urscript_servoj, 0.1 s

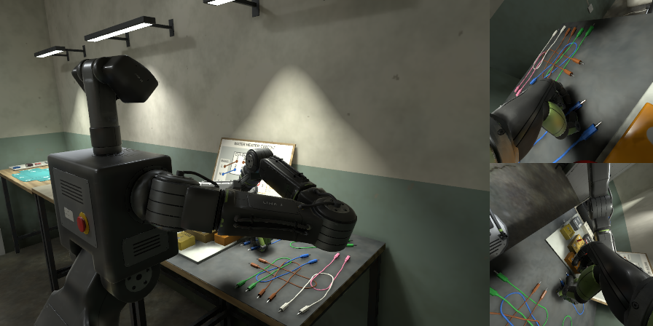R joints 72 44 -64 123 89 -69 -31, 387 -57 188, 26 4 -96, -17 99 -1, 12, tips 17 28 106, 17 66 108, 6 43 74, -10 40 66, -22 39 59. L joints 65 6 -67 45 92 -79 -82, 531 -7 -2, 2 4 -100, 38 92 4, 9, tips 18 -30 107, 18 -64 108, 6 -44 74, -10 -40 66, -22 -39 59. Torso joints 404. Base. Camera -308 -735 564, 72 67 -21, 67 -74 -4
servoj([1.2492, 0.7718, -1.1155, 2.1384, 1.5550, -1.2016, -0.5335]) # right
rq_move(223) # right
set_thumb([0.017, 0.028, 0.106]) # right
set_index([0.017, 0.066, 0.108]) # right
set_middle([0.006, 0.043, 0.074]) # right
set_ring([-0.010, 0.040, 0.066]) # right
set_little([-0.022, 0.039, 0.059]) # right
servoj([1.1284, 0.0961, -1.1667, 0.7792, 1.6125, -1.3749, -1.4374]) # left
rq_move(231) # left
set_thumb([0.018, -0.030, 0.107]) # left
set_index([0.018, -0.064, 0.108]) # left
set_middle([0.006, -0.044, 0.074]) # left
set_ring([-0.010, -0.040, 0.066]) # left
set_little([-0.022, -0.039, 0.059]) # left
set_torso([0.404])
set_base([0.000, 0.000, 0.0000])

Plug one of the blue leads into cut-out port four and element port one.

set_thumb([0.017, 0.027, 0.106]) # right
set_index([0.017, 0.066, 0.107]) # right
set_little([-0.022, 0.040, 0.059]) # right
servoj([1.1288, 0.0956, -1.1666, 0.7781, 1.6121, -1.3757, -1.4376]) # left
rq_move(244) # left
set_thumb([0.018, -0.032, 0.107]) # left
set_index([0.018, -0.059, 0.108]) # left
set_middle([0.006, -0.043, 0.073]) # left
set_little([-0.021, -0.039, 0.059]) # left
set_base([0.000, 0.000, -0.0003])
